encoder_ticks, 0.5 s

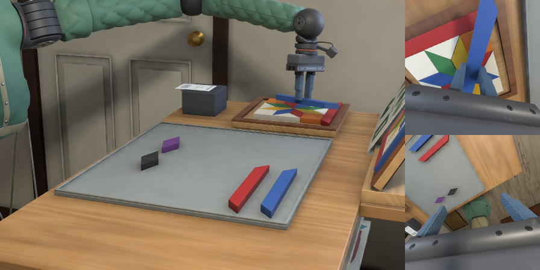R joints 120 30 -91 87 -65 104 -120, 774 -78 448, 0 0 -100, 0 -100 0, 110. L joints 112 73 -116 87 103 -81 -3, 768 656 85, 5 -13 -99, -26 -96 12, 26. Torso joints 530. Camera 1659 -901 508, -60 74 -29, 77 63 0
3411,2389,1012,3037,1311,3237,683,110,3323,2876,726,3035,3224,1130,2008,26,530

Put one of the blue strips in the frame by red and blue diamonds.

3410,2389,1011,3036,1310,3237,681,110,3337,2974,737,3001,3228,1096,2157,18,530
